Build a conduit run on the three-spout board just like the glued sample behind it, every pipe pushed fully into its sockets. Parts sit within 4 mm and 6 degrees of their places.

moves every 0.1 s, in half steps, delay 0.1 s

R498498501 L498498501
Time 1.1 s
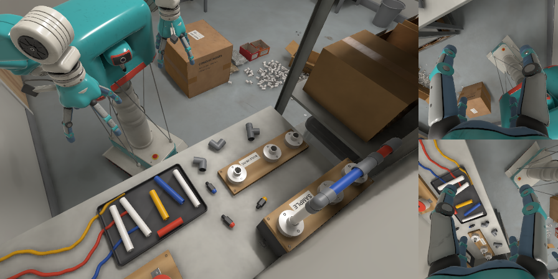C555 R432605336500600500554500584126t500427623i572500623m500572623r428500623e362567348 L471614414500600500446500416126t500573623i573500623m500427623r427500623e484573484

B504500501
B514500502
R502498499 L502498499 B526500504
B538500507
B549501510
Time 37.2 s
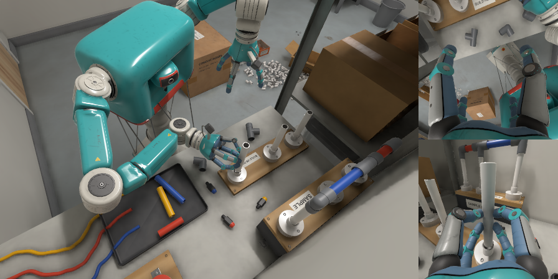C555 R526646333589500455468570437023t500482621i519500622m500519622r481500622e436632300 L525614388500600500451500413126t500573623i573500623m500427623r427500623e534573459

R498508501503500501500
R498508501
R498508501500500500500
R499508503
R498508501
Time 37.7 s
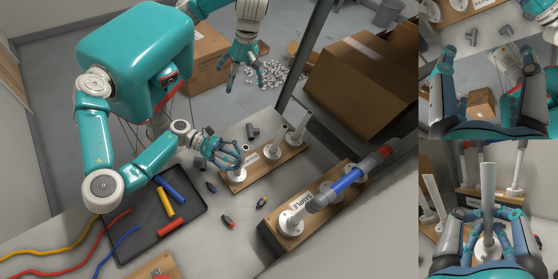C555 R526649333589501455467571437023t500482621i519500622m500519622r481500622e436634300 L525614388500600500451500413126t500573623i573500623m500427623r427500623e534573459

R498508501
R498508501
R498508501
R498506501
R498504501
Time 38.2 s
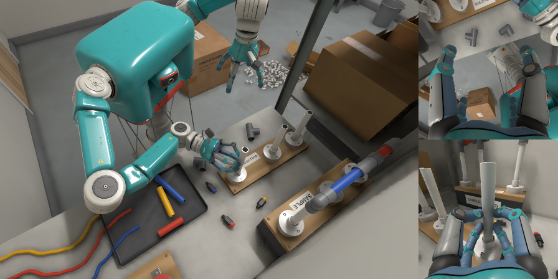C555 R526652333589501455467571437023t500482621i519500622m500519622r481500622e436636300 L525614388500600500451500413126t500573623i573500623m500427623r427500623e534573459

R499502503
hold
R498500501
hold
hold
Rt500510495i484500492m500484492r516500492 L502506499500510500500t500492500i491500500m500509500r509500500
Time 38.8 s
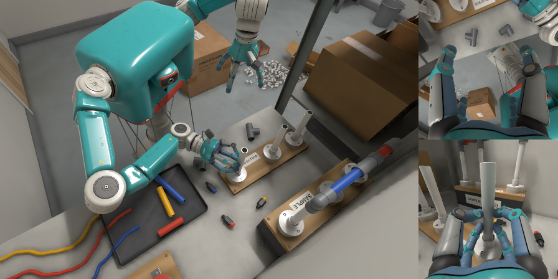C555 R526653333589500455468571437023t500482621i519500622m500519622r481500622e436637300 L525614388500600500451500413126t500573623i573500623m500427623r427500623e534573459

R496500501t500501500i499500500m500499500r501500500 L508520498500522500500t500488500i488500500m500512500r512500500
Rt500499500i501500500m500501500r499500500 L515538495500540500500t500489500i489500500m500511500r511500500
Rt500498500i502500500m500502500r497500500 L520550491500556500500t500491499i490500499m500510499r510500499
R493498504t500497499i503500499m500503499r497500499 L526566490500574500500t500494500i489500500m500511500r511500500
R485496507r497500500 L530578488500584500500t500495500i489500500m500511500r511500500
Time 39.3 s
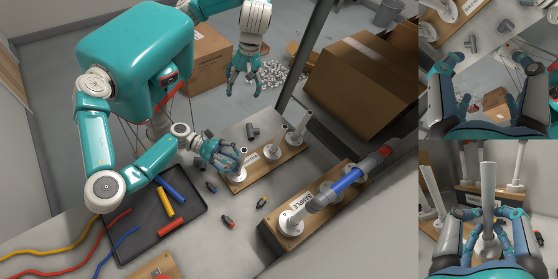C555 R526653333589501455467571437029t500478622i522500622m500521622r478500622e436637300 L528623387500600500424500435102t500558623i557500623m500443623r443500623e537579458

R473492508t500498500i502500500m500503500r497500500 L532584488500590500500t500495500i495500500m500505500r505500500
R464490505502504499500t500498501i503500501m500504501r497500501 L532582488498590501500t500493500i495500500m500505500r505500500
R457488484509510501500t500497501i503500501r497500501 L532582488500590500500t500492500i496500500m500504500r504500500e518554492
R457488457517518501500t500497501i503500501m500503501r497500501 L532582488499590498500t500495500i486500499m500514499r514500499
R458488421523528501500 L530578488499586498500t500501500i498500500m500502500r502500500
